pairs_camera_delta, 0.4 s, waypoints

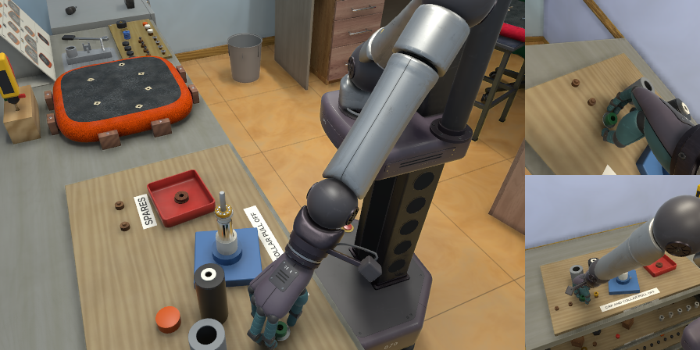R 30 257 721, -1 77 64, -74 42 -52, 36, tips 15 21 124, 24 71 126, 6 72 125, -10 40 66, -21 39 60. Camera 1478, 0 -76 -65

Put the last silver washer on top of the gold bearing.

position x=+0 y=+1 z=+0 grip=-12 thumb thumb_x=+0 thumb_y=+6 thumb_z=+0 index index_x=+0 index_y=-7 index_z=+0 middle middle_x=+0 middle_y=-8 middle_z=+0 ring ring_x=+0 ring_y=+0 ring_z=+0 little little_x=+0 little_y=+0 little_z=+0
